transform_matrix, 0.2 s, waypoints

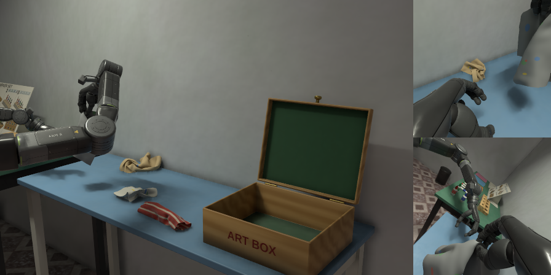R 546 -31 297, 1 21 -98, 3 98 21, 0, tips 18 47 121, 23 59 125, 6 57 124, -10 43 56, -22 42 51. L 532 143 121, -11 -58 -81, -94 32 -11, 47, tips 15 -16 124, 24 -78 125, 6 -78 126, -10 -40 66, -21 -39 59. Base. Camera -423 -1432 615, 74 62 -25, 64 -77 -1
right matrix: -0.999 0.032 0.007 0.546 0.032 0.977 0.209 -0.031 -0.001 0.209 -0.978 0.297; gripper: 0.000; thumb: 0.018 0.047 0.121; index: 0.023 0.059 0.125; middle: 0.006 0.057 0.124; ring: -0.010 0.043 0.056; little: -0.022 0.042 0.051
left matrix: -0.322 -0.941 -0.107 0.532 -0.748 0.322 -0.581 0.143 0.581 -0.107 -0.807 0.121; gripper: 0.047; thumb: 0.015 -0.016 0.124; index: 0.024 -0.078 0.125; middle: 0.006 -0.078 0.126; ring: -0.010 -0.040 0.066; little: -0.021 -0.039 0.059
base: 0.000 0.000 0.000

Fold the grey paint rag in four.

right matrix: -0.999 0.031 0.009 0.546 0.032 0.977 0.213 -0.031 -0.002 0.213 -0.977 0.298; thumb: 0.017 0.057 0.117; index: 0.023 0.051 0.121; middle: 0.006 0.050 0.121; ring: -0.010 0.042 0.056; little: -0.021 0.041 0.052
left matrix: -0.169 -0.983 -0.071 0.535 -0.647 0.165 -0.744 0.134 0.743 -0.080 -0.664 0.121; gripper: 0.048; thumb: 0.015 -0.015 0.124; middle: 0.006 -0.079 0.125; little: -0.022 -0.039 0.059
base: 0.000 0.000 0.001
